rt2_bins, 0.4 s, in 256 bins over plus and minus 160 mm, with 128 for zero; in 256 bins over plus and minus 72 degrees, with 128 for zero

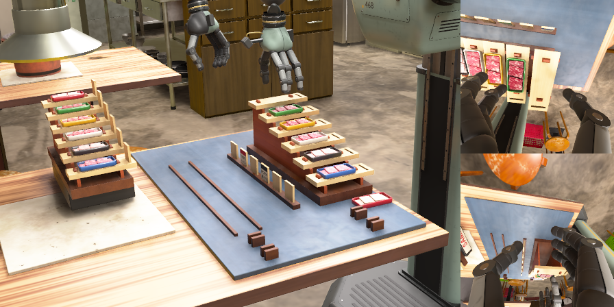R 450 -388 232, -6 25 -97, -97 -23 0, 47, tips 0 -33 145, 23 31 147, 0 32 147, -23 32 146. L 362 -145 213, 0 0 -100, 5 -100 0, 94, tips 0 53 145, 23 -83 139, 0 -59 146, -23 -83 139. Base. Camera 1080 1266 616, -36 -87 -35, -92 40 -5

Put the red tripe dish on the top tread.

0 128 128 128 128 128 128 159 128 128 128 128 128 128 128 128 128 128 128 128 122 193 123 128 128 154 69 128 127 127 128 124 127 128 128 128 128 124 126 128 128 128
